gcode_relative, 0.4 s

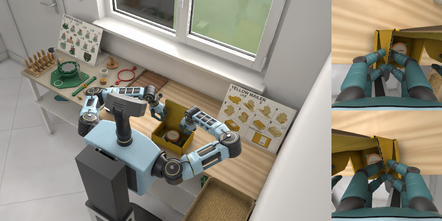R 492 -88 168, 23 21 -95, -15 -96 -25, 0, tips 19 -6 130, 19 7 130, -19 4 130, -19 -6 130. L 494 87 168, 22 -22 -95, 11 -96 25, 0, tips 19 5 131, 19 -8 131, -19 -5 130, -19 5 130. Base. Camera -536 -534 1492, 60 34 -72, 52 -85 3

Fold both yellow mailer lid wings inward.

T1 M100 (index) 0.0 0.9 0.0
T2 G91 G1 X0.3 Y0.0 Z-0.6
